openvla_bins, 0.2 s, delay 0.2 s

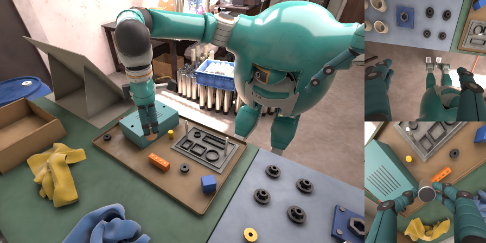R -92 9 556, 4 77 64, 27 61 -75, 25, tips 0 -20 145, 12 21 146, -12 23 146. L 352 -56 412, 4 77 64, -85 -30 42, 126, tips 0 75 145, 12 -74 147, -12 -74 147. Base. Camera 477, -5 -77 -64

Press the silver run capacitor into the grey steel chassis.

171 136 127 128 128 129 21 128 128 128 128 128 128 128 128 128 128 128 128 128 128 128 255 128 128 128 128 128 128 128 128 128 128 128 128
